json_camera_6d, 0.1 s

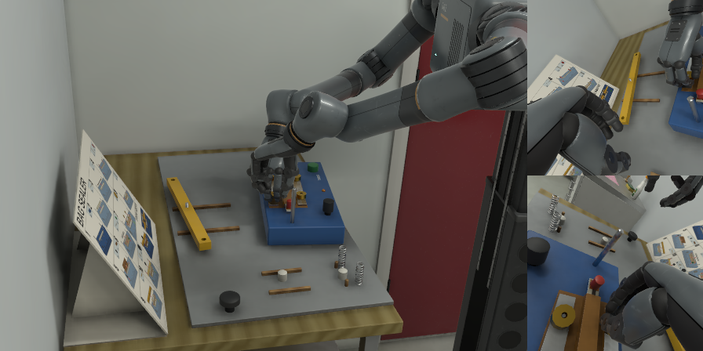R 30 44 1633, -2 90 43, -29 41 -86, 6, tips 24 39 121, 25 60 124, 6 63 125, -14 43 57. L 22 25 1386, -3 90 44, 84 27 -48, 28, tips 17 -24 124, 26 -69 124, 6 -69 124, -13 -40 67. Base. Camera 840, 3 -90 -44
{"right": {"position": [0.030, 0.044, 1.633], "rotation": [0.956, 0.146, -0.255, -0.293, 0.409, -0.864], "gripper": 0.006, "thumb": [0.024, 0.039, 0.121], "index": [0.025, 0.060, 0.124], "middle": [0.006, 0.063, 0.125], "ring": [-0.014, 0.043, 0.057]}, "left": {"position": [0.022, 0.025, 1.386], "rotation": [0.547, -0.351, 0.760, 0.837, 0.265, -0.479], "gripper": 0.028, "thumb": [0.017, -0.024, 0.124], "index": [0.026, -0.069, 0.124], "middle": [0.006, -0.069, 0.124], "ring": [-0.013, -0.040, 0.067]}, "base": [0.000, 0.000, 0.000]}

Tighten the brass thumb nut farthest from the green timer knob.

{"right": {"position": [0.024, 0.040, 1.639], "rotation": [0.955, 0.154, -0.253, -0.295, 0.413, -0.862], "gripper": 0.025, "thumb": [0.014, 0.021, 0.123], "index": [0.025, 0.066, 0.124], "middle": [0.006, 0.068, 0.125], "ring": [-0.014, 0.042, 0.059]}, "left": {"position": [0.030, 0.041, 1.353], "rotation": [0.546, -0.352, 0.760, 0.837, 0.262, -0.480], "gripper": 0.028, "thumb": [0.016, -0.024, 0.124], "index": [0.025, -0.069, 0.125], "middle": [0.006, -0.069, 0.124], "ring": [-0.013, -0.040, 0.066]}, "base": [0.000, 0.000, 0.000]}
